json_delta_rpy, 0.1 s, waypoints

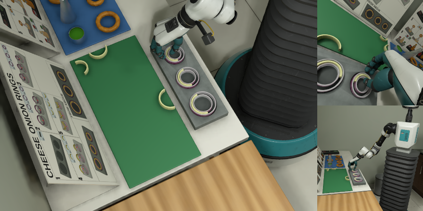R 320 -414 849, 0 0 -100, 54 -84 0, 14, tips 15 32 124, 24 61 126, 7 61 125, -10 40 64, -21 39 58. Base. Camera 1035 -208 2065, -40 -13 -91, -32 95 1

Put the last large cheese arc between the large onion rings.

{"arm": {"position": {"x": 0.3, "y": 0.0, "z": 0.0}, "rotation": {"roll": -0.1, "pitch": 0.2, "yaw": 0.4}, "thumb": {"thumb_x": 0.1, "thumb_y": 0.0, "thumb_z": -0.8}, "index": {"index_x": 0.1, "index_y": 0.8, "index_z": 0.2}, "middle": {"middle_x": 0.0, "middle_y": 0.5, "middle_z": -0.5}, "ring": {"ring_x": 0.0, "ring_y": 0.0, "ring_z": 1.8}, "little": {"little_x": -0.1, "little_y": 0.0, "little_z": 1.6}}, "base": {"forward": -0.4, "left": -0.4, "turn_left": 0.0}}
